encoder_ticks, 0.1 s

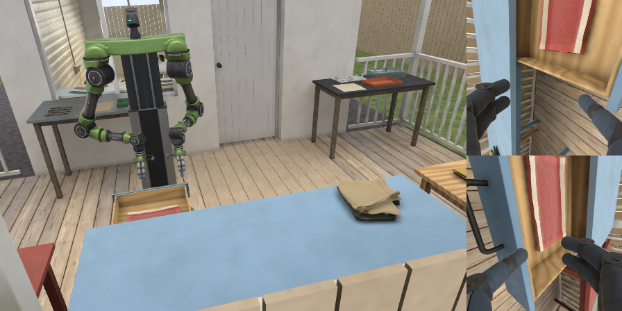R joints -65 -35 121 -9 -83 66, 271 -80 840, 77 -1 -64, 64 1 77, 41, tips 0 -29 145, 12 29 146, -12 29 146. L joints -27 -37 129 -4 -82 27, 334 153 878, 76 0 -65, -65 0 -76, 85, tips 0 52 145, 12 -50 146, -12 -50 147. Torso joints 685. Base. Camera 2100 77 1857, -87 19 -45, 23 97 -4
1305,1655,3424,1941,1105,2802,41,0,-29,145,12,29,146,-12,29,146,1736,1623,3511,1999,1110,2361,85,0,52,145,12,-50,146,-12,-50,147,685,0,0,2048

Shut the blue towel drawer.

1147,1663,3381,1910,1122,2970,39,0,-27,145,12,28,146,-12,28,146,1757,1564,3532,1991,1171,2345,85,0,52,145,12,-50,146,-12,-51,147,685,0,0,2048
